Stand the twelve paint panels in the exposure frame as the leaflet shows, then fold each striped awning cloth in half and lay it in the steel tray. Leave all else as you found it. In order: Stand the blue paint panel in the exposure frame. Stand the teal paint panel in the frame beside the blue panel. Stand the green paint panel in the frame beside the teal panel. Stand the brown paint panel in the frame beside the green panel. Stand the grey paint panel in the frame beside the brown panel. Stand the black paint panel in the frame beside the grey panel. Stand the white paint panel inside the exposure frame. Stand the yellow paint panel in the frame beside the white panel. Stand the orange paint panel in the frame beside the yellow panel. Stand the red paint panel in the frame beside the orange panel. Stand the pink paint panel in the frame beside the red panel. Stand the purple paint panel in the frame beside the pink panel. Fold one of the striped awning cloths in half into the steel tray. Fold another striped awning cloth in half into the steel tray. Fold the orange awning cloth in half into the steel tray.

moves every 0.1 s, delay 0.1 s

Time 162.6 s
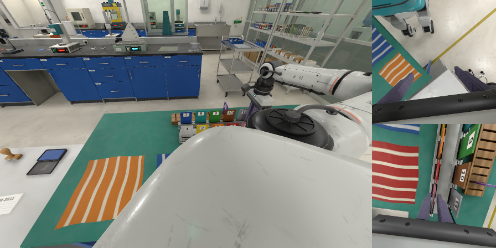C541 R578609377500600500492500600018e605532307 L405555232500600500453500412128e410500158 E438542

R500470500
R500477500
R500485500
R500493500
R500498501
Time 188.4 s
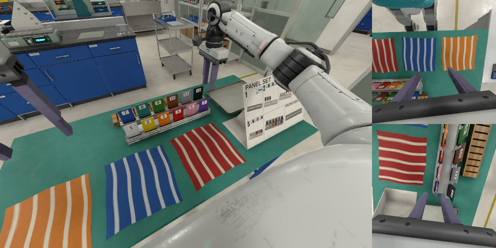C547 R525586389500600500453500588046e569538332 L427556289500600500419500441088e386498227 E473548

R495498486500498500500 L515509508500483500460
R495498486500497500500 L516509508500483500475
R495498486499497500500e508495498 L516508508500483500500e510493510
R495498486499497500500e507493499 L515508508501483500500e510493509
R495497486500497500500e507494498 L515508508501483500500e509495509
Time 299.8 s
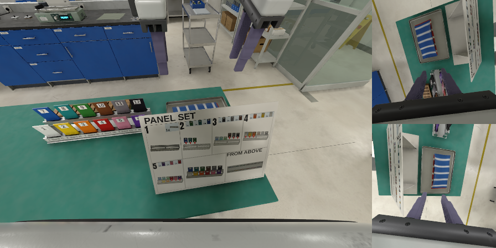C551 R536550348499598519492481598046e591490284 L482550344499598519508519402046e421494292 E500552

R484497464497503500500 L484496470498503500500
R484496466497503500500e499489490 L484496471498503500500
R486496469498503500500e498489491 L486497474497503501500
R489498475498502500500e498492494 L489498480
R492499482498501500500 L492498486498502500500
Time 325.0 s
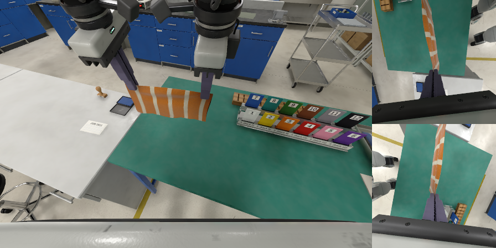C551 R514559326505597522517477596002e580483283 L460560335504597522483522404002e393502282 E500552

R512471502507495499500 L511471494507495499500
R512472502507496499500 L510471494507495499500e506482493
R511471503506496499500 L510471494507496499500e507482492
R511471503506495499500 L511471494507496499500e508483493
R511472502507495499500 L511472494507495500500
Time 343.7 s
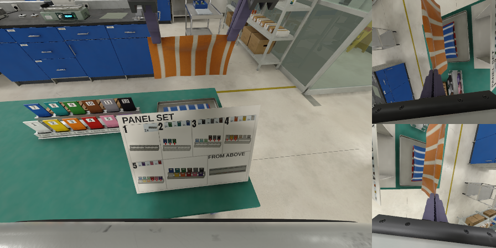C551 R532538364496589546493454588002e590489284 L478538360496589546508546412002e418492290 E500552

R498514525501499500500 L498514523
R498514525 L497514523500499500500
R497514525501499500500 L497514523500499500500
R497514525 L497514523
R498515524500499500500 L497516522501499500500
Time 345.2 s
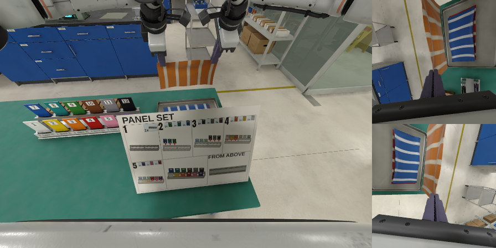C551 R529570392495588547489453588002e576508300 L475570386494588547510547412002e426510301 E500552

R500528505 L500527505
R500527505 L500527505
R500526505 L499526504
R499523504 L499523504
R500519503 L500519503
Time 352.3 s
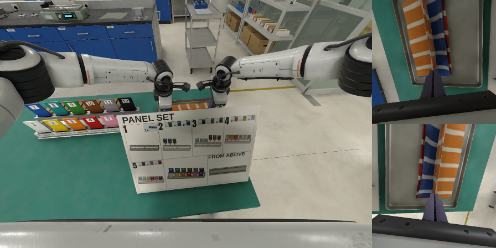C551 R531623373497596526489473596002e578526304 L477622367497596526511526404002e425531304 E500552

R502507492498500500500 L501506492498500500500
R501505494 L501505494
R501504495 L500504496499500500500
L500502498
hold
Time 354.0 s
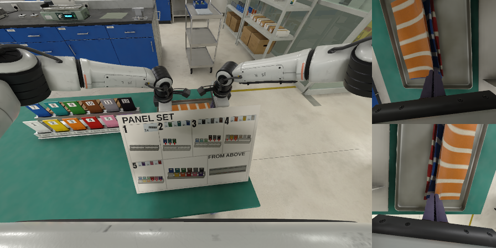C551 R532625367497597522488478597002e580526303 L477625360498597523511523403002e422532304 E500552

R501501497497500499500 L500502498496500501500
R501502497497500499528 L500501498497500500528
R501501497497500499500 L500501497497500500500
R500500497497500499500 L500501496497500500500
R501500496497500499500 L500500496497500500500
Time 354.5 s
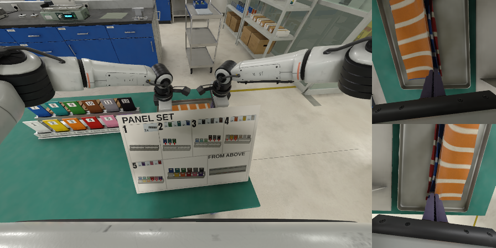C551 R532626365498599517489483598002e579527304 L478626359498599517512517402002e424533304 E500552

R500500495497500500500 L501499496498500500500
R500500495498500500500 L502499495498500500500
R500499496498500500500 L502499495498500500500
R501497496 L501497496498500500500
R501495497499500500500 L500495497
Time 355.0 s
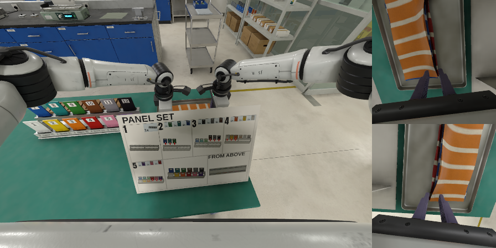C551 R533626363499599512489488599030e578528304 L478626357498599512512513402030e424534304 E500552

R500492497 L500492497
R500488497 L500489497
R500483498 L500483498
R500477499501500500500 L500477499
R500473500502500500500 L500473501502500500500
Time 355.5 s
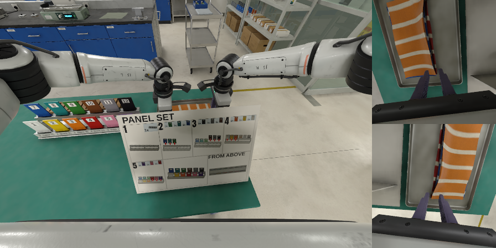C551 R533620362499599512489488599030e580524303 L478620355498599511512512401030e422530304 E500552

R500471502502500500500 L500470502503500500500
R499470503502500500500 L500470503503500500500
R500470503503500500500 L499470503502500500500
R500470503503500501500e504482494 L500470503502500501500
R500470503503500501500 L500470503503500501500
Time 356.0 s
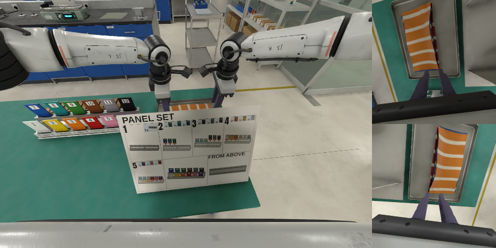C551 R533604362499599516489484598030e583515300 L478604356498599516512516402030e420522302 E500552

R500470503503500500500 L500470502503500500500
R499470502502500500500 L499470503503500500500
R499470503502500500500 L500470503503500501500
R500471503503500500500 L500471503503500501500
R500475503503500500500 L500475503503500500500
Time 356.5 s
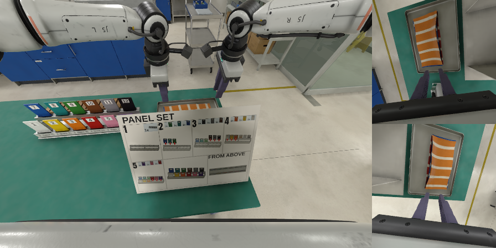C551 R532587364498598521489479597030e585507297 L478587358497598522512522403030e419514300 E500552

R500481503503500500500 L499481502502500500500
R500490502 L499491501e501493498
L500497501e502495499
hold
hold
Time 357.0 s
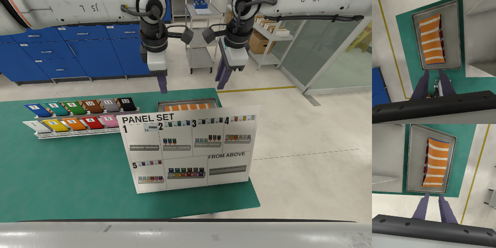C551 R532579365498597525489475596030e586503295 L478579359497597525511525404030e419509299 E500552

R501493499500500500530
R504485497
R506476496500500501500
R507470495e505487491
R509466494499500500500e504485490
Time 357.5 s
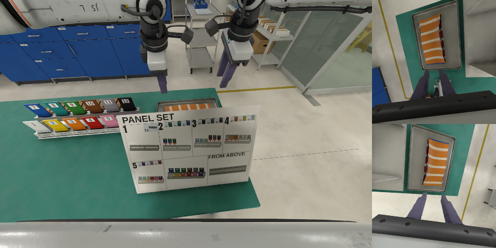C551 R534573364497597525489475596056e588501293 L478579359497597525511525404030e419509299 E500552

R509464493e504486490 L500500500
R509463492e505487489
R511466488499500500500e508487487
R512474479
R512482470499500500500
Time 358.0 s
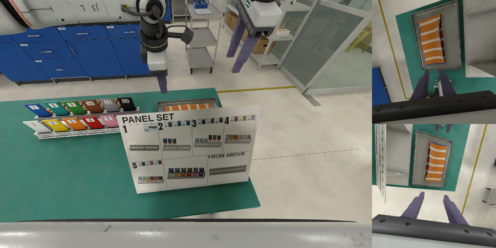C551 R539554359497597524489475596060e591493287 L478579359497597525511525404030e419509299 E500552

R513490466499500500500
R513495464
R512498463498500500500
R511498462e521498478
R511498462e520499477
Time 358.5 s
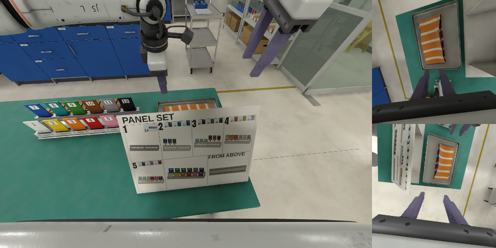C551 R546548341497597523489476597060e604491276 L478579359497597525511525404030e419509299 E500552

R512498463498500500500e519502478
R512498465e518503480
R510499468
R508499475
R506499482498500499500
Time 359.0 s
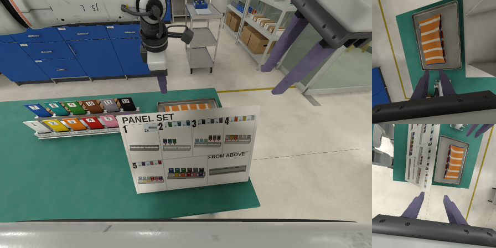C551 R552547321497597522489478597060e615492263 L478579359497597525511525404030e419509299 E500552

R503499490
hold
hold
hold
L499493499501500500530
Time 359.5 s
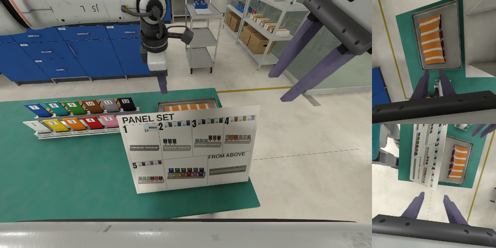C551 R554547316498598521489479597060e617493261 L478579359497597525511525404030e419509299 E500552

L497484497
L495476495500500500500
L494470493
L493466492
L493464491
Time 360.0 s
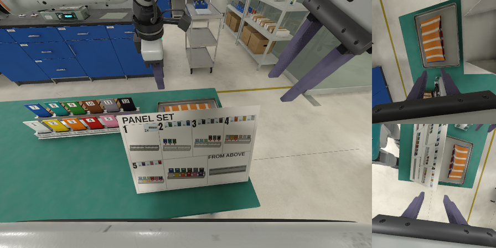C551 R554547316498598520489480597060e617493261 L476569357497597525511525404053e416505296 E500552

L492463489
L492465486499500500500
L493474477
L494482469
R500500500 L495490464499500500500
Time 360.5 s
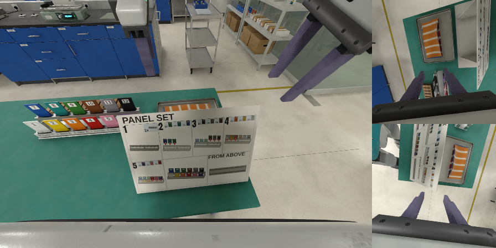C551 R554547316498598520489480597060e617493261 L472551349497597525511525404060e412497291 E500552

L495496462498500500500e484492486
L496499461
L496498461
L496498460498500500500
L496498461
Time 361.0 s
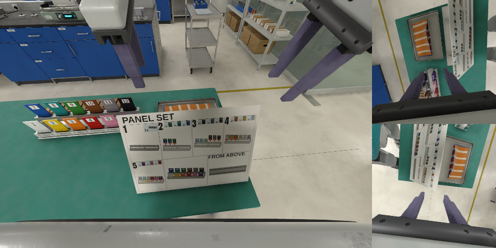C551 R554547316497598520489480597060e617493261 L469548328497597524511524404060e403493283 E500552

L496498464
L496498467e491494488
L497499473498500500500e493494489
L498499480e496497493
L499500490
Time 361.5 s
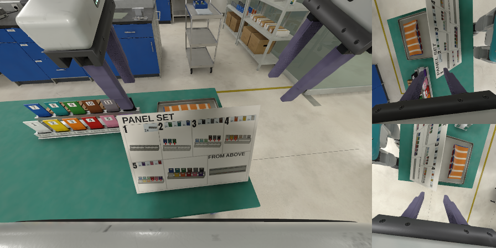C551 R554547316498598520489479597060e617493261 L467547309497597522511522403060e397491277 E500552

hold
hold
hold
hold
hold
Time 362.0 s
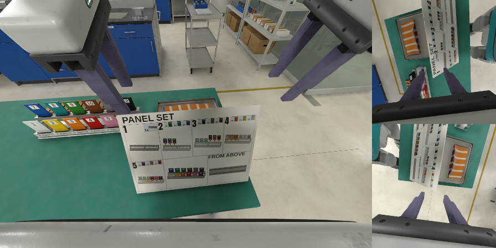C551 R554547316498598520489479597060e617493261 L467546306497598521511521403060e396490276 E500552

hold
hold
hold
hold
hold
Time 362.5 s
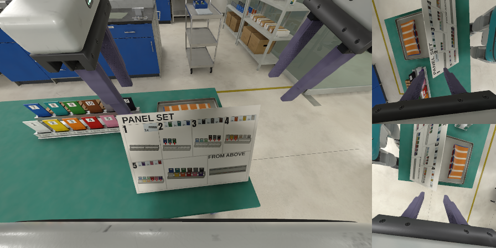C551 R554547316498598520489479597060e617493261 L467547306497598521511521403060e396490276 E500552

done
